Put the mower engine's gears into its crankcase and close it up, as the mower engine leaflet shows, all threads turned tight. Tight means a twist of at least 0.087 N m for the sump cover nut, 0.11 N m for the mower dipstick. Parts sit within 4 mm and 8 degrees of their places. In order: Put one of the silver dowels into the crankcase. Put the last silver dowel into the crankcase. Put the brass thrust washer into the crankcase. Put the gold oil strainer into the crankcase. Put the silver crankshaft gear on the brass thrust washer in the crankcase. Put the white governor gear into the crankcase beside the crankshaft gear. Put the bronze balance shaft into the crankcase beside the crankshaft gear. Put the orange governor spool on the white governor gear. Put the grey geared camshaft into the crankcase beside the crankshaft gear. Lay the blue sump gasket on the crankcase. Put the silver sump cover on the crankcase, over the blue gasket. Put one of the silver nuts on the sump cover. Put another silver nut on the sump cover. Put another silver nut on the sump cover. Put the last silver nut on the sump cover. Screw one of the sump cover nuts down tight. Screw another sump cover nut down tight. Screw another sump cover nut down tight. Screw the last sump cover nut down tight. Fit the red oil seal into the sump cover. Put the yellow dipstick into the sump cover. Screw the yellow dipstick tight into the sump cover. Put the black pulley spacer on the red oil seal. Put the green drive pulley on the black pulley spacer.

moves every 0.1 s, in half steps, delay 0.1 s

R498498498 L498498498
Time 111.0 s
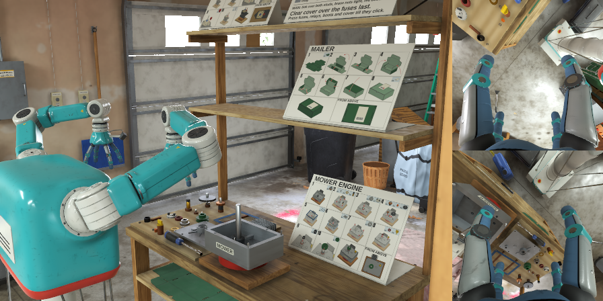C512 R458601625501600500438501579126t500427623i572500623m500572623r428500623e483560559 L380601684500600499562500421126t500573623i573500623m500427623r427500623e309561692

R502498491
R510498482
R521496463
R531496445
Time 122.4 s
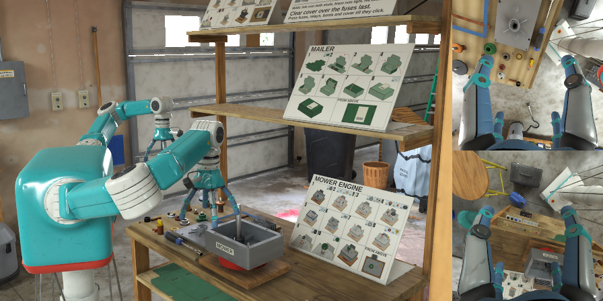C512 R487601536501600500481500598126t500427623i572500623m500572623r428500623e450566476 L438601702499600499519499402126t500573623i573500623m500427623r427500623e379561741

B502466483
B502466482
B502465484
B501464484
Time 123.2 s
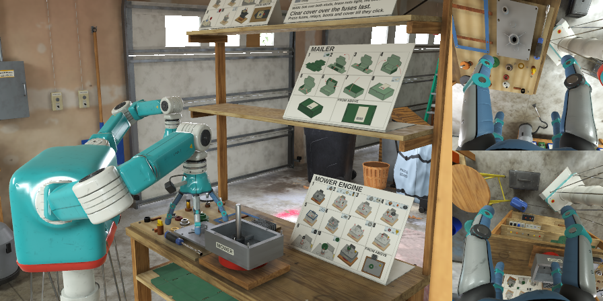C512 R480601526501600500491500600126t500427623i572500623m500572623r428500623e437565471 L448601696499600499509499400126t500573623i573500623m500427623r427500623e393561741

B501461493
B501461494
B501461490
B501461493
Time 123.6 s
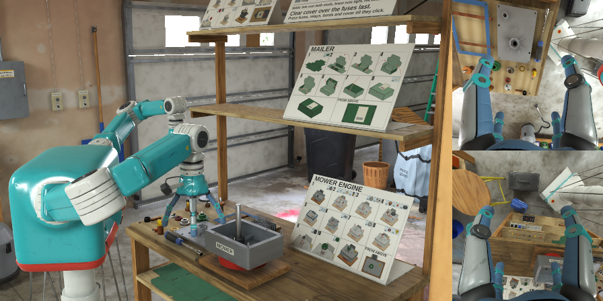C512 R478601523501600500494500600126t500427623i572500623m500572623r428500623e433566469 L452601694499600499506499400126t500573623i573500623m500427623r427500623e398561741

B501460494
B501460494
hold
hold
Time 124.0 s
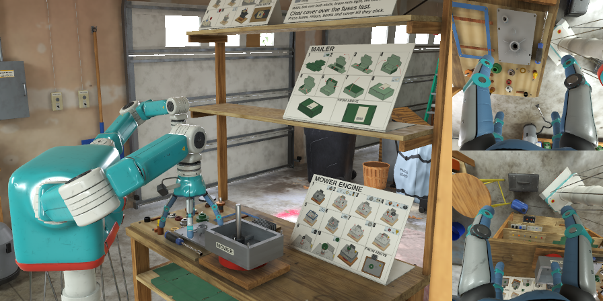C512 R477601522500600500496500600126t500427623i572500623m500572623r428500623e431565468 L454601693499600499504499400126t500573623i573500623m500427623r427500623e401561741

hold
B501459499
B501459498
B501459497
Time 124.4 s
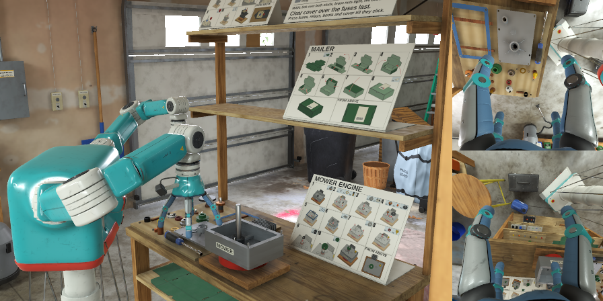C512 R477601521501600500496500600126t500427623i572500623m500572623r428500623e430565468 L454601693499600499504499400126t500573623i573500623m500427623r427500623e401561741

B501459497
B501459497
B501459496
B501459495
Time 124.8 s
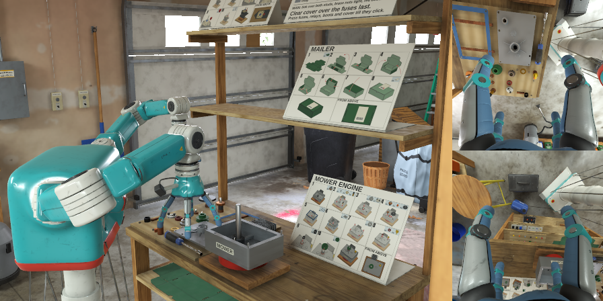C512 R476601520501600500497500600126t500427623i572500623m500572623r428500623e429565468 L455601692499600499503499400126t500573623i573500623m500427623r427500623e402561741

B501459495
B501458494
B501458494
B500458494
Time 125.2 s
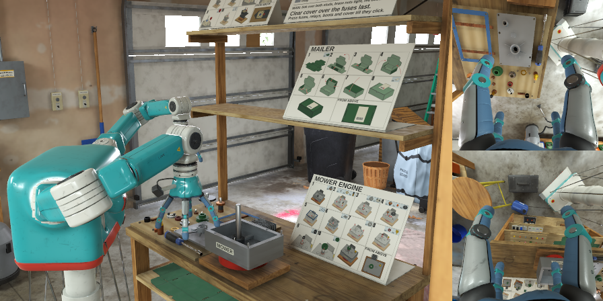C512 R475601519501600500499500600126t500427623i572500623m500572623r428500623e427565467 L456601691499600499501499400126t500573623i573500623m500427623r427500623e405561741

B500458494
B501458490
B501457491
B501457496
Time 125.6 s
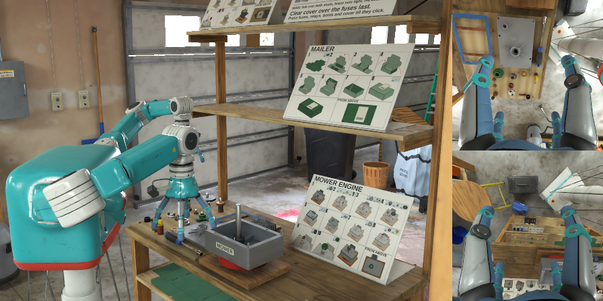C512 R472601517501600500502500600126t500427623i572500623m500572623r428500623e424565466 L459601689499600499499499400126t500573623i573500623m500427623r427500623e409561740

B500457495
B500456493
B500456489
B500456489
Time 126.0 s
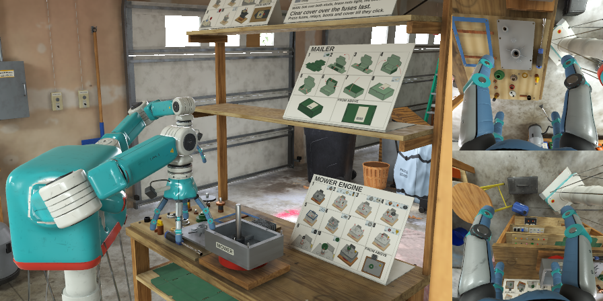C512 R471601516501600500503500600126t500427623i572500623m500572623r428500623e422566466 L460601689499600499497499400126t500573623i573500623m500427623r427500623e411561740

B500456489
B501455489
B501455491
B500454498
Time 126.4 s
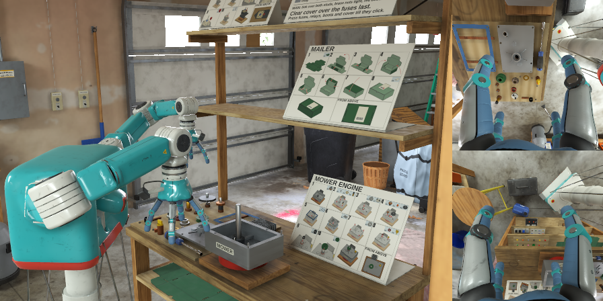C512 R468601512501600500507500600126t500427623i572500623m500572623r428500623e416565465 L464601685499600499493499400126t500573623i573500623m500427623r427500623e417561739

B500453498
B500454491
B500454490
B499453490
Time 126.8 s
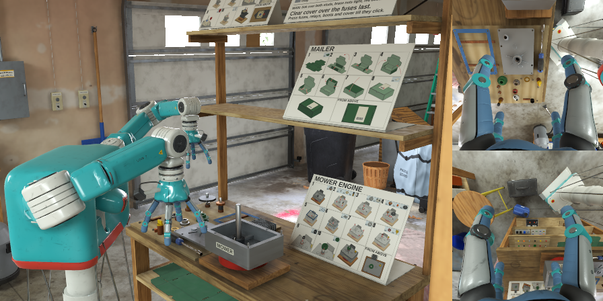C512 R467601511501600500509500600126t500427623i572500623m500572623r428500623e415565464 L465601684499600499492499400126t500573623i573500623m500427623r427500623e419561738

B499453489
B500453486
B500452489
B500452499
